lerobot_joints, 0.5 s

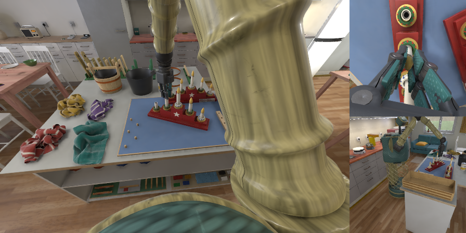R joints 149 -11 -7 103 18 -49 135, 737 -198 182, 0 0 -100, 53 -85 0, 13. Torso joints 559. Base. Head -20 43. Camera 128 -29 592, 69 -25 -68, -34 -94 0
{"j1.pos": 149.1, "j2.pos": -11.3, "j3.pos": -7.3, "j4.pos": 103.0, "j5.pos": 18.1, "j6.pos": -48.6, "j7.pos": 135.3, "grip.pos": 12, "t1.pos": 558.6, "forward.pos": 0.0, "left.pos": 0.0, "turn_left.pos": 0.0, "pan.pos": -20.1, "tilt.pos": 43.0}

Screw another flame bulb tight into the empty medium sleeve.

{"j1.pos": 149.3, "j2.pos": -11.5, "j3.pos": -7.5, "j4.pos": 103.3, "j5.pos": 18.6, "j6.pos": -48.2, "j7.pos": 136.0, "grip.pos": 51, "t1.pos": 558.6, "forward.pos": -0.1, "left.pos": 0.0, "turn_left.pos": 0.0, "pan.pos": -20.0, "tilt.pos": 43.0}
